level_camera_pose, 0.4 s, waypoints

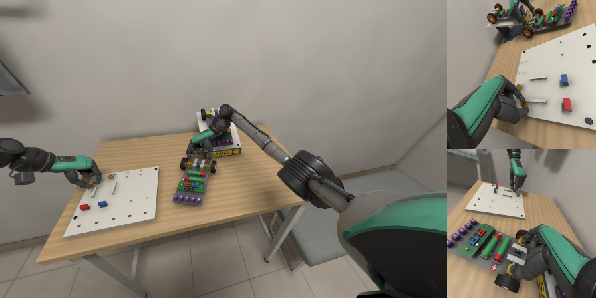R -83 444 472, -4 94 -33, -99 0 12, 37, tips 16 11 124, 15 83 125, 6 43 75, -10 40 66, -21 39 59. L -448 465 361, 0 100 0, -68 1 -73, 3, tips 15 -34 124, 15 -61 125, 6 -44 70, -10 -40 61, -21 -39 56. Base. Head -24 34. Camera 1346, 2 63 78, 100 -4 0
R479611368496594467401500512037t500500500i500500500m500500500r500500500l500500500 L388616340500600500432501427003t500500500i500500500m500500500r500500500l500500500 B500500500 E500500

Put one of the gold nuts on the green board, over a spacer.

R480614368495594466401499512035t495501500i500500501r499500499 L388613341500600500432500427000t501491497i501509498m500500495r500499495l500499497 B500500499 E501500
